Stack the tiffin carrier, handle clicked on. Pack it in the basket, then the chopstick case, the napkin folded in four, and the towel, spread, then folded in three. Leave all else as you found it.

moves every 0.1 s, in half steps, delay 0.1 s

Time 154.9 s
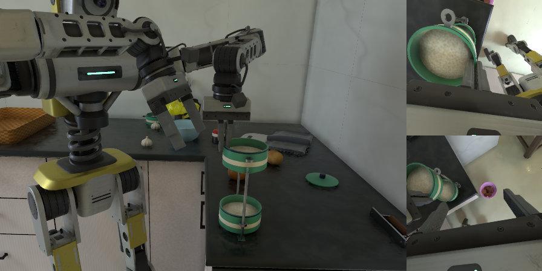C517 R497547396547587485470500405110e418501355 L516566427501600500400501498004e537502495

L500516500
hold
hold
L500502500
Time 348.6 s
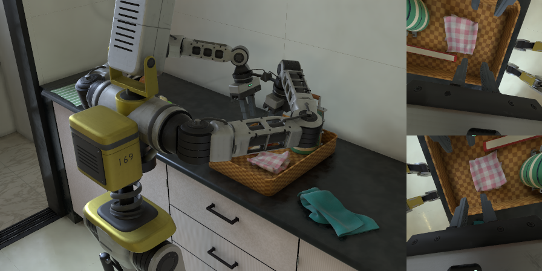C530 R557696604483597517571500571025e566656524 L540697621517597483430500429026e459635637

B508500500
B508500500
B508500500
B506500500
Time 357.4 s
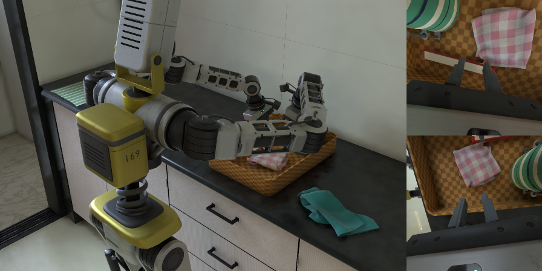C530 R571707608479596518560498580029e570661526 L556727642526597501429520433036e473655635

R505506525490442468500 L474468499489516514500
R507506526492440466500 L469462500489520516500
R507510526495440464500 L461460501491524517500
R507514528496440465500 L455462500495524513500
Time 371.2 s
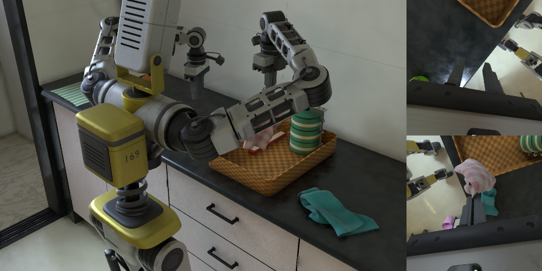C530 R551657583500600500577499564002e567622515 L495686642500600500456499410036e424626652

B498500473
R500500498 B497500466
L502500498 B496500459
R500500498500502500500 B495500453
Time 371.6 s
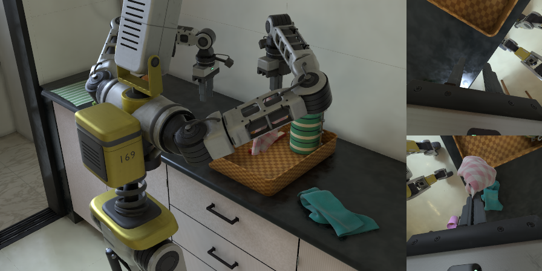C530 R554657574500600500582499557002e565622507 L504686638499600500449499414036e432626653

B495500446
R500500498 B495501440
B495501436
B494500431
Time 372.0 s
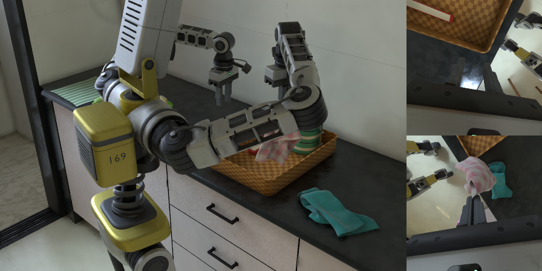C530 R558657554500600500591499542002e558622487 L519686626499600500435499424036e450626653

B493500427
B493500424
B493501421
R500500500 L500500500 B493501419
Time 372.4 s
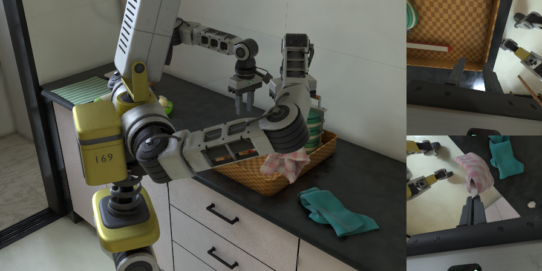C530 R558657528501600500598499520002e543622463 L536686606499600500419499441036e474626649

B492501417
B492500417
B492500417
B493501418
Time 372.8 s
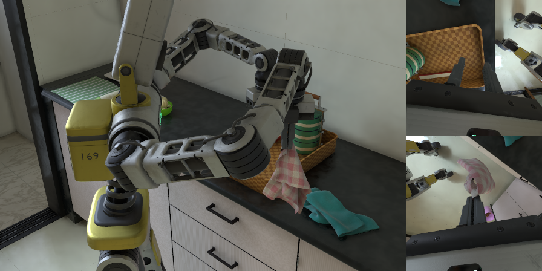C530 R550657499501600500600499495002e520622440 L549686581499600500407499463036e500626637

B493501420
B493501423
L500500500 B493500425
B494500429
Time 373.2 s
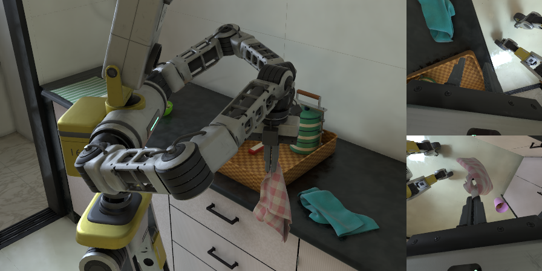C530 R537657475501600500596499471002e493622425 L555686554499600500401499486036e521626621

B494500433
B494501438
L500500502 B495501443
B496500450
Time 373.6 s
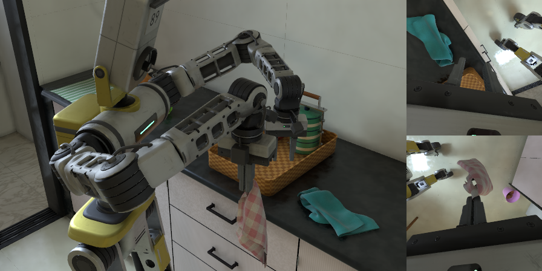C530 R520657456501600500587499451002e462622416 L555686529499600500400499508036e538626599

R502500500 B496500456
R502500500 B496500463
L500500502 B497500470
B498500477
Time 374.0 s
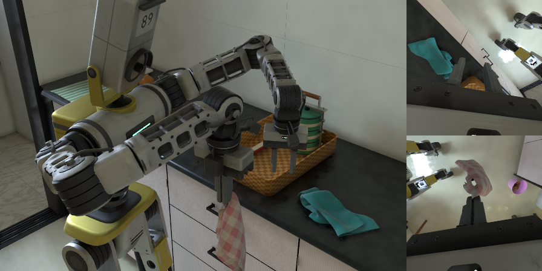C530 R510657448501600500581499442002e450622415 L553686517500600501402499519036e543626590

R502500500 B499500484
R502500502 L502500502 B500500492
B498500500
B491500509
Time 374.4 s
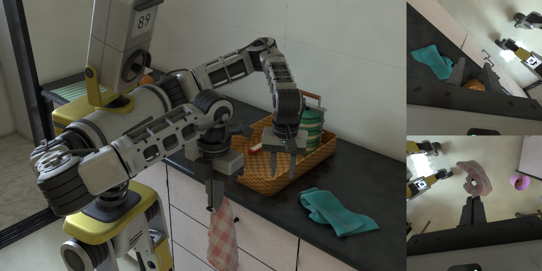C530 R507657445501600500579499439002e444622415 L552686513500600500403499523036e546626585

B482500517
B472499525
R497498504500498500500 B464499532
B456499539
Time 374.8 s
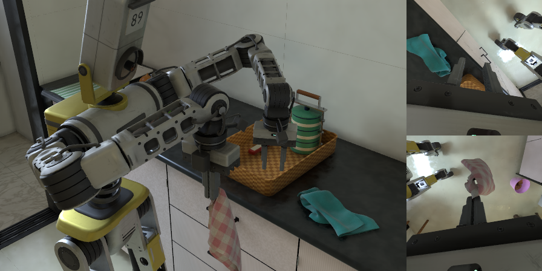C530 R504657454500600500583500444002e444622419 L545686525499600500401499517036e537626594

B450498545
R500498502 L497500504 B444497551
B439497555
B435497559
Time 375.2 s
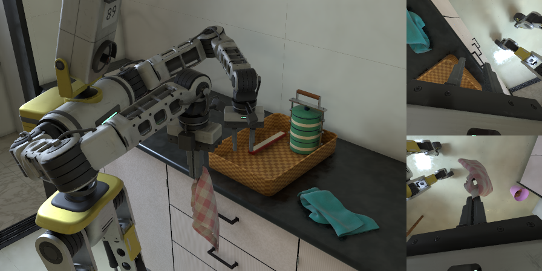C530 R495657476500600500590500457002e440622432 L525686552499600500400499503036e509626617

L500498500500498500500 B433496561
R500500500 L500498500 B432495563
B431496563
B432496562
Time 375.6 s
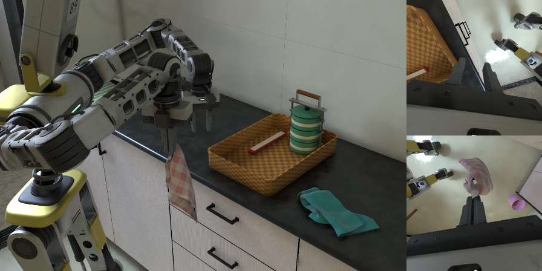C530 R477657502500600500597500474002e433622448 L493686582499600500401499483036e466626643

B434496560
B438496557
B442497553
B448498548
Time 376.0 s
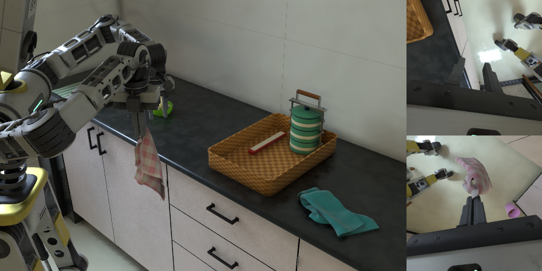C530 R457657523500600500600500492002e422622462 L458686605499600500406499466036e419626660

B454499543
B461499536
L502502498 B469499528
R501502496 B478499520
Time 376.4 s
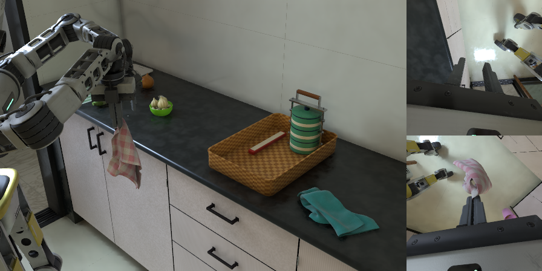C530 R441657536500600500600500504002e413622471 L432686617500600500411500454036e384626667

B486500513
L504502499502502500500
L502500498
hold
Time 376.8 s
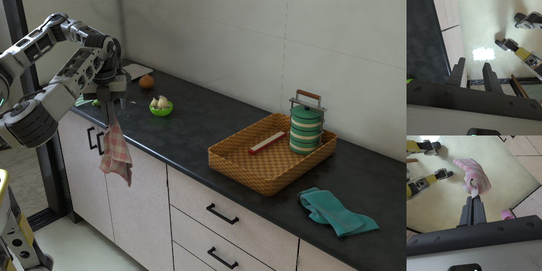C530 R436657538500600500600500508002e410623473 L425686619500600501412500452036e373626668

hold
hold
hold
hold
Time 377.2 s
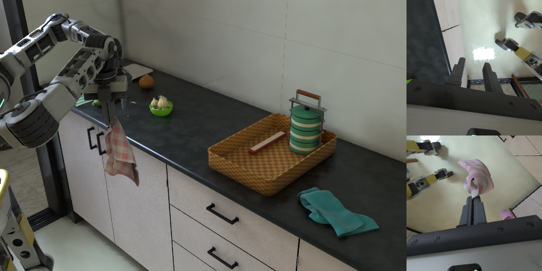C530 R436657538500600500600500507002e410623473 L425686619500600501412500452036e373626668

hold
hold
hold
hold
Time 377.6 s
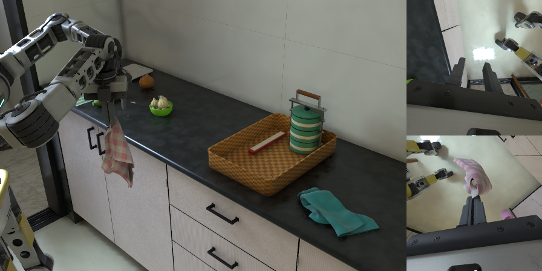C530 R436657538500600500600500507002e410623473 L425686619500600501412500452036e373626668

hold
hold
hold
hold
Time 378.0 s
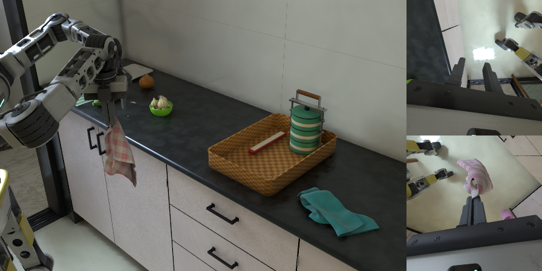C530 R436657538500600500600500507002e410623473 L425686619500600501412500452036e373626668

hold
hold
B504500504
B511500514
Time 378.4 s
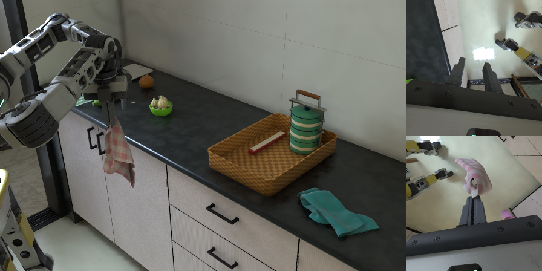C530 R437657538500600500600500508002e411623474 L425685619500600501412500452036e373626668

B521501527
B531501540
R503502505 L501502504 B540502551
B548502560
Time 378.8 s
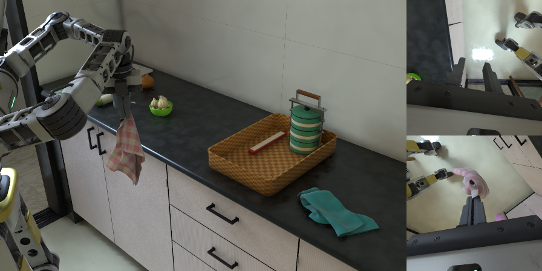C530 R448657550500600500599500517002e424623481 L429685630500600501417500444036e373626672

B553503567
R502500502 B556504572
B558504575
B558504576
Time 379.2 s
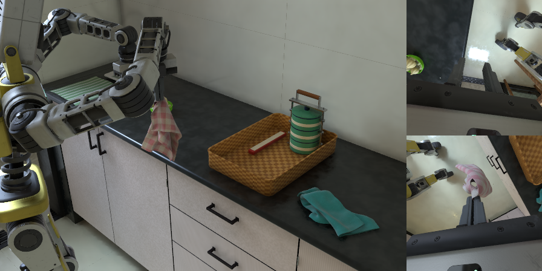C530 R469657582500600500593500537002e459622508 L434686656499600501430500428036e370626685

B557504573
B553504568
B548503562
B541502554
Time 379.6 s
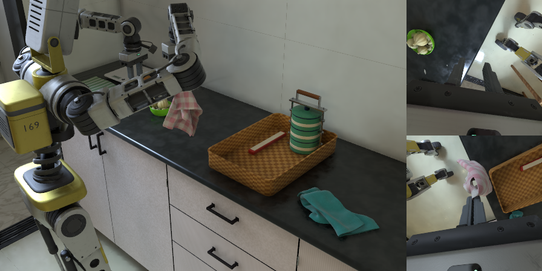C530 R483657619500600500583500556002e490622545 L433686683499600500448500415036e364626698

B533501543
B524501531
B514501518
R499498496 L500498498
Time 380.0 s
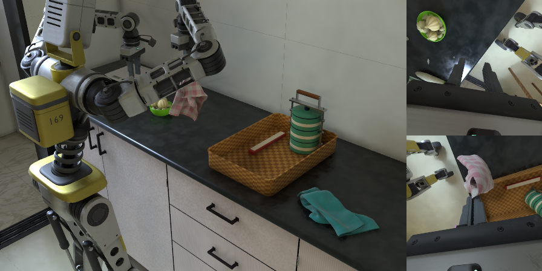C530 R488657640500600500575500566002e504622571 L430686698499600500458500409036e359626705

L501498496
hold
hold
R502502502
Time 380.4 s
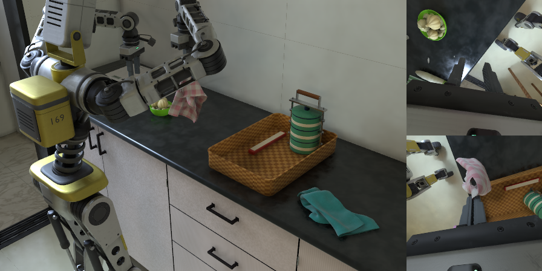C530 R487657640500600500575500566002e505622573 L430685697499600500458500409036e359626705

hold
hold
hold
hold
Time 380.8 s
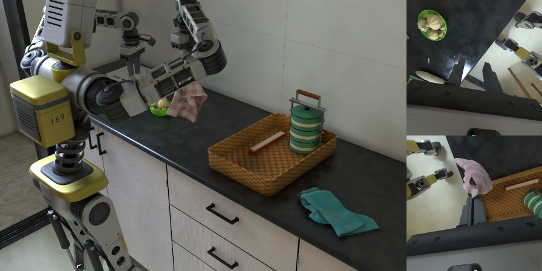C530 R488657640500600500575500566002e505623573 L430686698499600500458500409036e359626705

hold
hold
hold
hold
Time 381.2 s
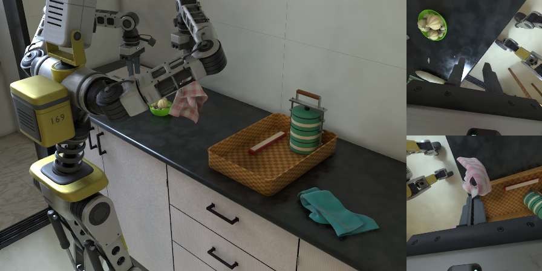C530 R488657640500600500575500566002e505623573 L430686698499600500458500409036e359626706

hold
hold
hold
hold
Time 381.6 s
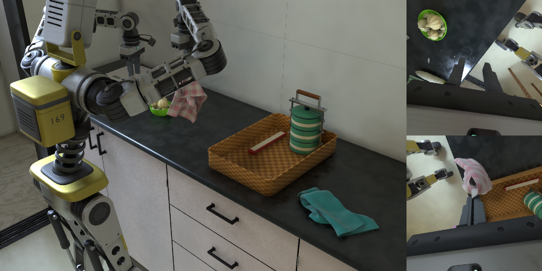C530 R488657640500600500575500566002e505623573 L430686698499600500458500409036e359626706

hold
hold
hold
hold
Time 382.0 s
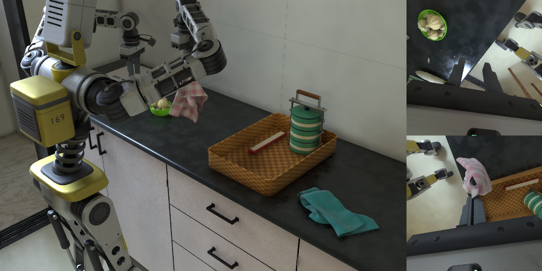C530 R488657640500600500575500566002e505623573 L430686698499600500459500409036e359626706

hold
hold
hold
hold
